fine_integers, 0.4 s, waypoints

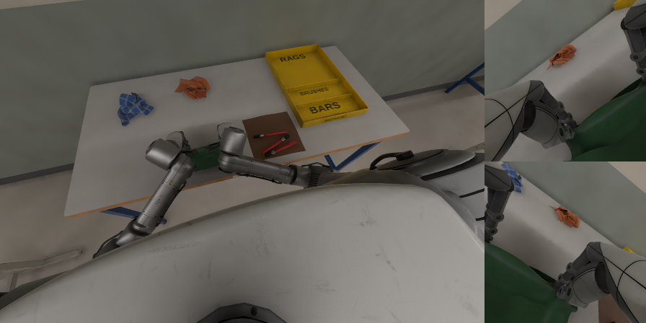R 517 -68 840, 9 3 -100, 99 -7 9, 0, tips 17 43 135, 27 53 136, 6 53 135, -11 47 60. L 533 104 840, 9 -4 -100, -99 7 -9, 0, tips 17 -41 135, 26 -52 135, 6 -51 134, -11 -47 60. Base. Camera 113 -19 1462, 41 -14 -90, -31 -95 0
51721,-6754,84012,22592,21132,1339,0,1730,4332,13460,2653,5342,13552,646,5274,13467,-1085,4695,6024,53337,10352,83953,-21148,22711,-1419,0,1700,-4138,13451,2640,-5212,13511,617,-5095,13388,-1085,-4708,6016,0,0,0

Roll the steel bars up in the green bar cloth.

50398,-7132,85283,22247,20814,2010,0,2296,8588,11038,1811,3092,12364,442,3394,12216,-1083,4635,6016,51747,10717,85156,-20809,22373,-2075,0,2300,-8437,11051,1842,-3085,12434,419,-3380,12232,-1084,-4647,6009,5,1,0
